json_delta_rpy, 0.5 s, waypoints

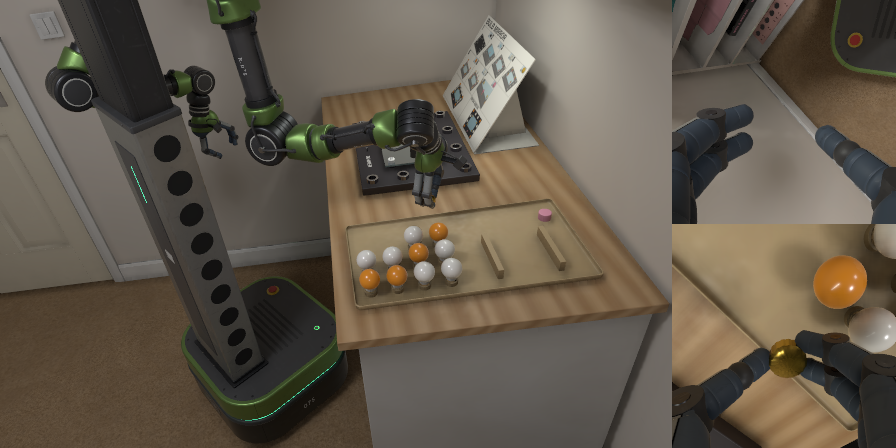R 305 -518 896, -1 0 -100, -96 -29 1, 17, tips 0 -17 145, 12 17 146, -12 18 146. L 163 219 842, 39 0 -92, -92 0 -39, 46, tips 0 32 145, 12 -31 147, -12 -30 147. Base. Camera -439 -1171 1594, 46 65 -61, 75 -65 -12

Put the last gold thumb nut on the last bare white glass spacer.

{"right": {"position": {"x": 126.1, "y": 115.7, "z": 0.0}, "rotation": {"roll": 0.4, "pitch": -0.7, "yaw": 41.0}, "grip": 0.02, "thumb": {"thumb_x": 0.0, "thumb_y": 9.3, "thumb_z": -3.8}, "index": {"index_x": 0.0, "index_y": -7.8, "index_z": -2.0}, "middle": {"middle_x": 0.0, "middle_y": -7.9, "middle_z": -2.8}}, "left": {"position": {"x": 0.2, "y": 0.8, "z": -0.4}, "thumb": {"thumb_x": 0.0, "thumb_y": 0.7, "thumb_z": 0.4}, "index": {"index_x": 0.0, "index_y": -1.0, "index_z": -0.1}, "middle": {"middle_x": 0.0, "middle_y": -0.4, "middle_z": -0.3}}, "base": {"forward": 0.2, "left": -0.1, "turn_left": 0.0}}
